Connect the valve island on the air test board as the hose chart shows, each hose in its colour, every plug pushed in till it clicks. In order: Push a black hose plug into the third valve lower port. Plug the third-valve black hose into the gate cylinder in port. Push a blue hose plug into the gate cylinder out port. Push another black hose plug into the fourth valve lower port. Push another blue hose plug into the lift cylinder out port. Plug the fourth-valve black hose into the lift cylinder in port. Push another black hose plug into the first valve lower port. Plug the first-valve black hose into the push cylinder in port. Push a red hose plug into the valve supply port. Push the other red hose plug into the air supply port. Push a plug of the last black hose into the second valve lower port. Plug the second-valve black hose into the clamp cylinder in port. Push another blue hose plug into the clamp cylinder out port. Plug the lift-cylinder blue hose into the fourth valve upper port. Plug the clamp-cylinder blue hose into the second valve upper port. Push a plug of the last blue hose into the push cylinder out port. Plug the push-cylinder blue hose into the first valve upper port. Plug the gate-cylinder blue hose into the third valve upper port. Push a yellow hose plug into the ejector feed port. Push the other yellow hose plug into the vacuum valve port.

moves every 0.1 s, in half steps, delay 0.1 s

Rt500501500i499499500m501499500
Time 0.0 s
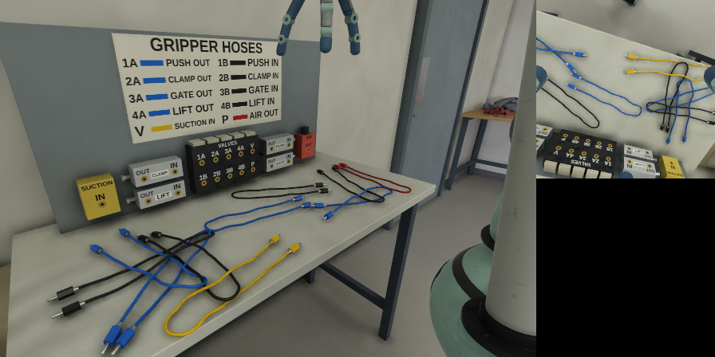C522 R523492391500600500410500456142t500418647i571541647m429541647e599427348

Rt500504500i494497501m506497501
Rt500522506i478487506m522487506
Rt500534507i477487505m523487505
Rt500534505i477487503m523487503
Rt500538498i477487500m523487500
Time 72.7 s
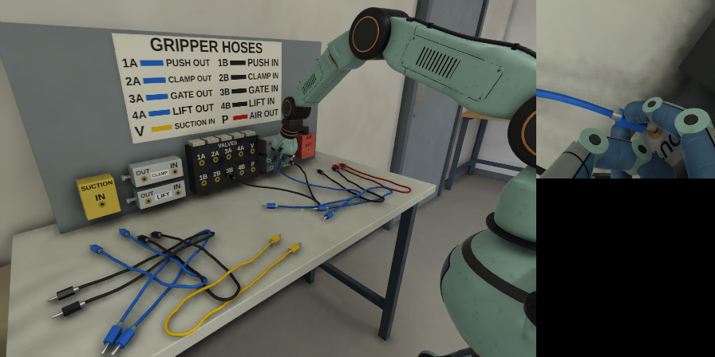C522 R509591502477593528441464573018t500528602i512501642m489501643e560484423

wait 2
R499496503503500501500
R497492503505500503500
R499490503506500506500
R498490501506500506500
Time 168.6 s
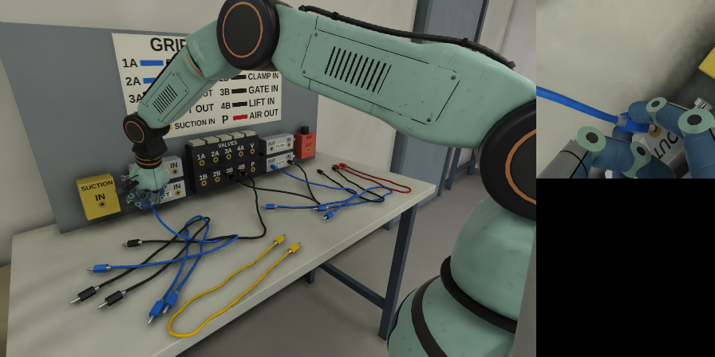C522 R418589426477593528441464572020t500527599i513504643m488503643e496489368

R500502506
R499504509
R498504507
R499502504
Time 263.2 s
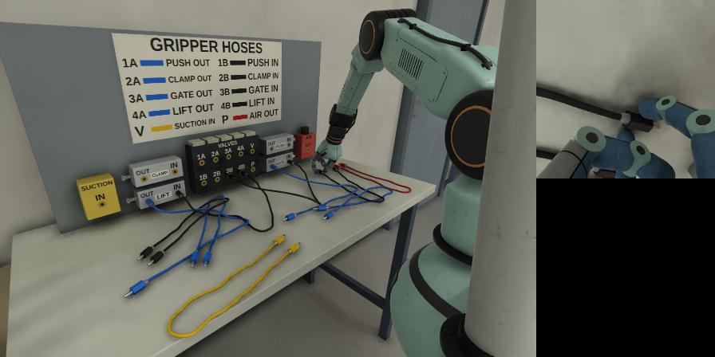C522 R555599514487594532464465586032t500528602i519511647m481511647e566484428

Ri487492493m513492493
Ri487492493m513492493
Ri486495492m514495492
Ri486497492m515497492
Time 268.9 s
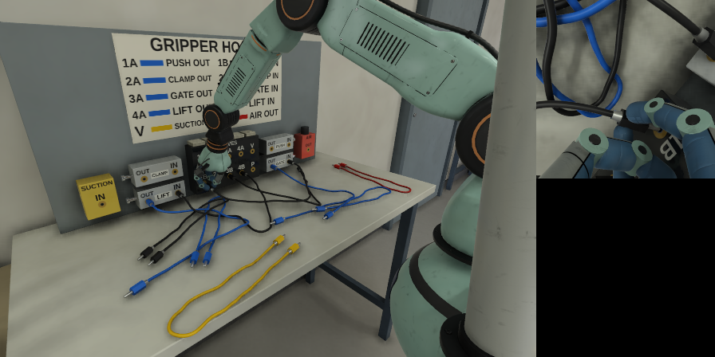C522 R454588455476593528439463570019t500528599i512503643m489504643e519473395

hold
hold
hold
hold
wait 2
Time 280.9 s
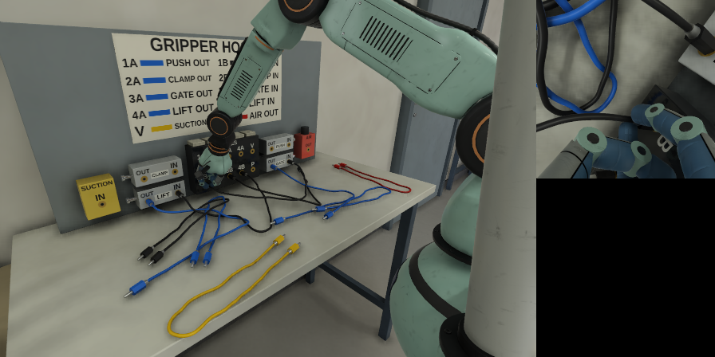C522 R454587455471589535444454569020t500528601i509510649m491509648e519470394

Rt500500498i485495492m514493492
Ri497505497m502502497
Ri503509499m495507499
hold
Ri506507500m494505500
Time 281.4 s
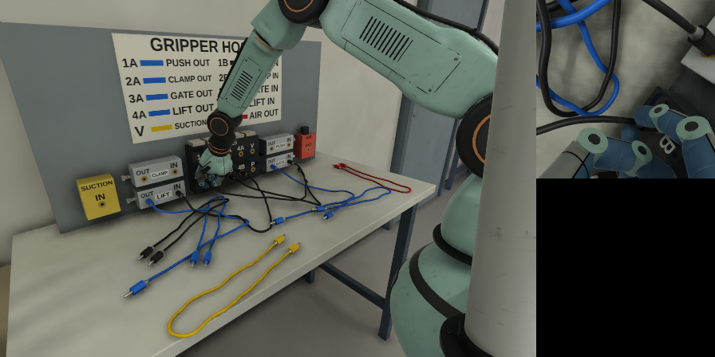C522 R454588455471589535443455569025t500528599i511513647m489513647e519470394

Rt500500501i509507502m495501501
Ri510503502m497498501
Rt500500502i505496501m498497501
Rt500500502i501494499m498497499
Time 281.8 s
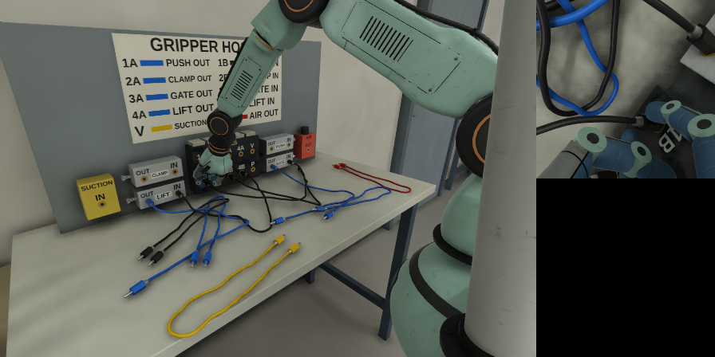C522 R454588455471589535444455569035t500528600i520519649m483514648e519470394

Ri499494498m498498499
hold
hold
Rm499500500
hold
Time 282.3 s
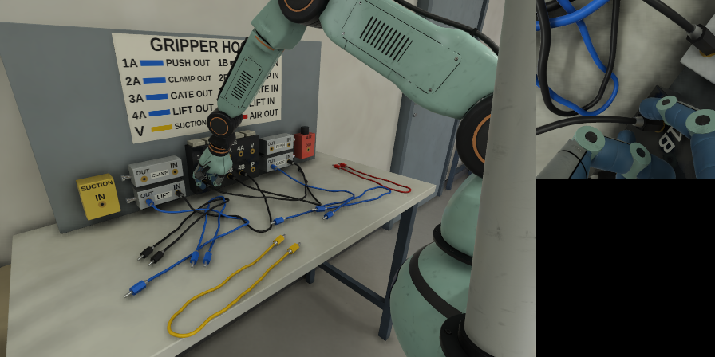C522 R454588455471589535444455569033t500528602i519512647m481512647e519470394

R504496501
R525484500500502500500
R551470502499504498500
R576466515499510496500
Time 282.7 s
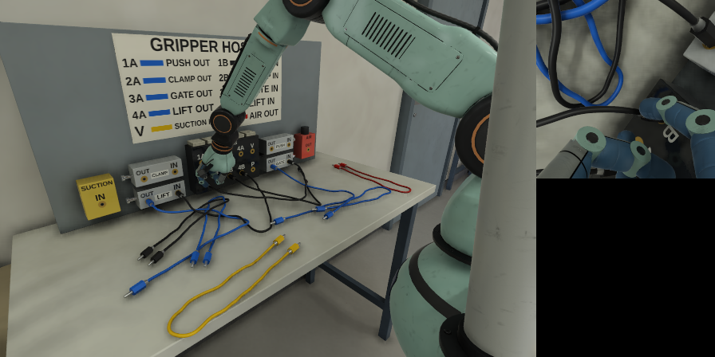C522 R458585455472589536444455570033t500528602i519512647m481512647e521468393

R590468532497516497500
R593478552497520497500
R589490566497524497500
R585498573497526497500
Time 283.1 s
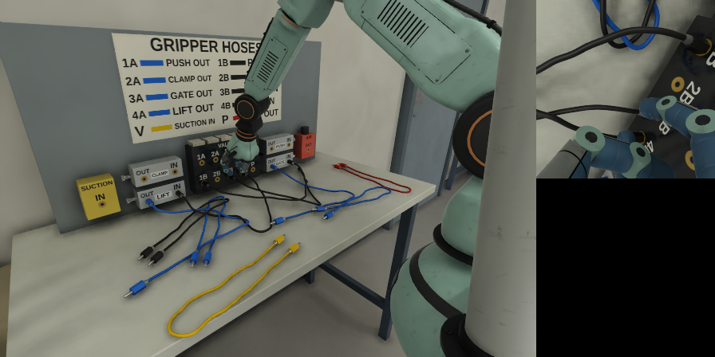C522 R478579463478590537453457577033t500528602i519512647m481512647e530460394

R584498578499526496500
R584500578499524498500
R584500578499524498500
R584498578500524500500
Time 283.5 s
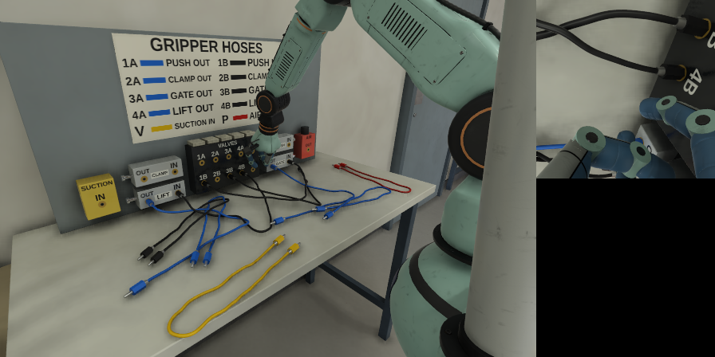C522 R497579480487591539468459585033t500528602i519512647m481512647e538461401

R584498578503524501500
R584500578503524501500
R584500576503522501500
R577502569503518501500
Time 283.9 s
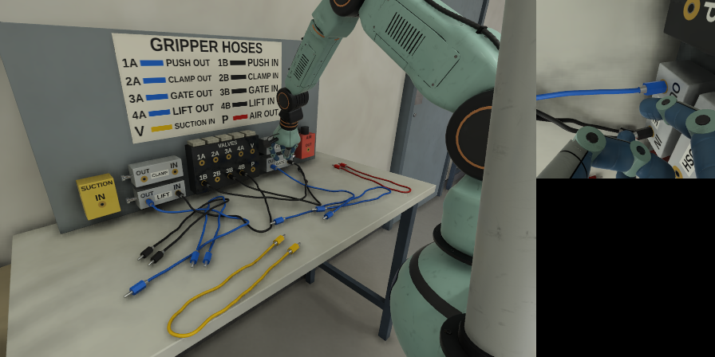C522 R516579497493591541484458589033t500528602i519512647m481512647e545465409

R567500562504516501500
R557502553504512499500
R545502540502506499500
R526502523
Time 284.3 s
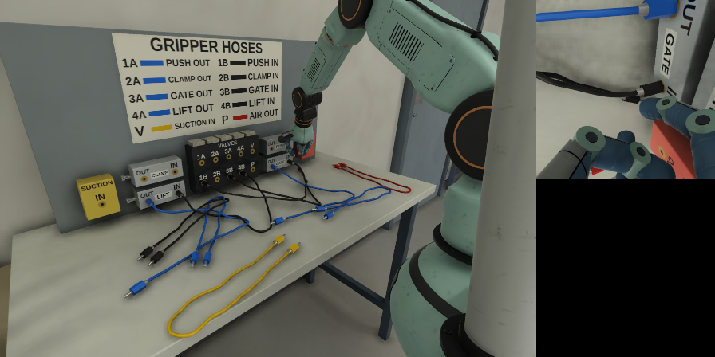C522 R530579509497590543493457590033t500528602i519512647m481512647e551469415

hold
hold
hold
R522508495500496494500
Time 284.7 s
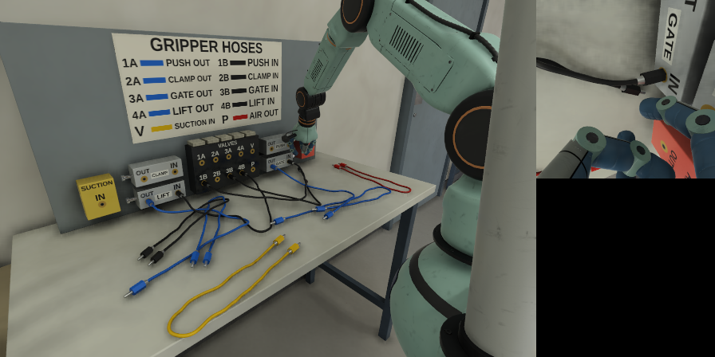C522 R532579511497590544494456590033t500528602i519512647m481512647e553471417

R543520490501494489500
R537542492500492487500
R517560494498492486500
R504564499498494486500
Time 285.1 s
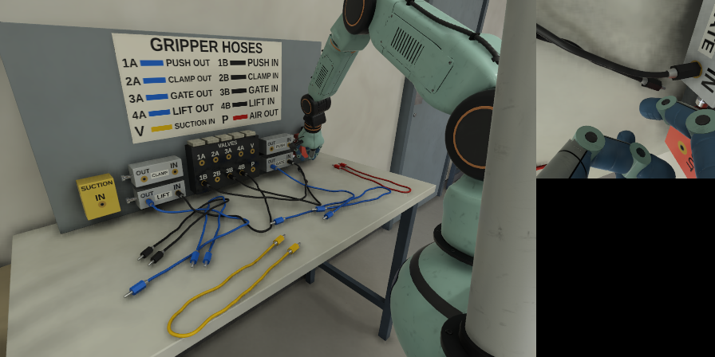C522 R539586509502590543486457589033t500528602i519512647m481512647e554472418

R500554500499494490500
R500542500
R502534499501500497500
R502522499
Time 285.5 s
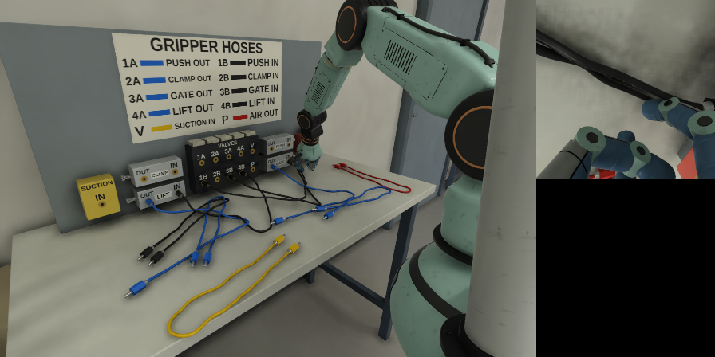C522 R539596509505590543481459589034t500528602i519515647m481512647e552479422

R502514499
hold
R502510499497500497500
hold
